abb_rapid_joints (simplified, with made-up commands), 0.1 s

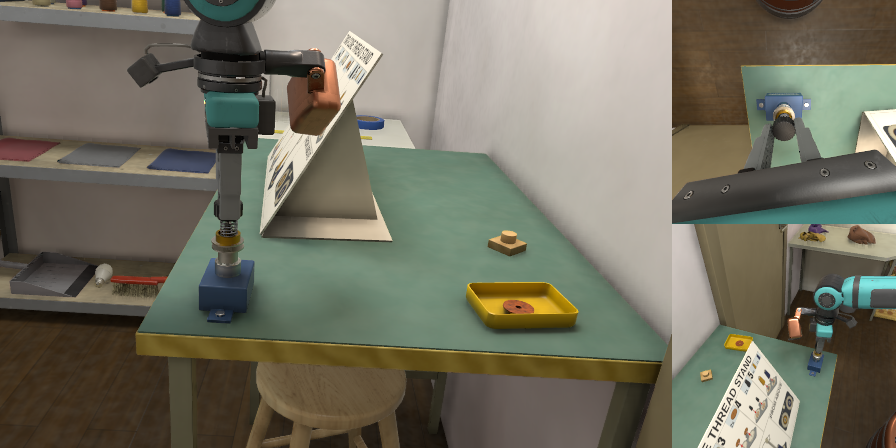R joints 0 5 99 0 76 -16, 700 0 115, 0 0 -100, -28 96 0, 29. Camera 832 -602 335, -2 93 -36, 100 5 7
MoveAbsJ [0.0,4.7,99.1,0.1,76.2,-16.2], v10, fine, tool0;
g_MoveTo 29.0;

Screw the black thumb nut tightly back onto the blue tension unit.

MoveAbsJ [0.0,4.7,99.2,0.2,76.1,16.8], v10, fine, tool0;
g_MoveTo 1.5;
